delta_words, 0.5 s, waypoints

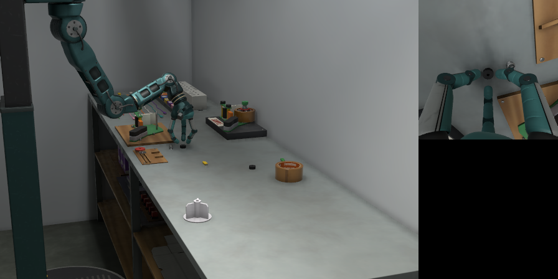R -110 691 2450, 0 100 0, -84 0 54, 33, tips 0 -25 152, 21 12 151, -21 12 151. Base. Camera 1526, 0 27 96, 100 0 0

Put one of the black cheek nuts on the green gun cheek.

R down 17 away 1 cw 1 open 1t500500501i501500501m499501501 B500500499
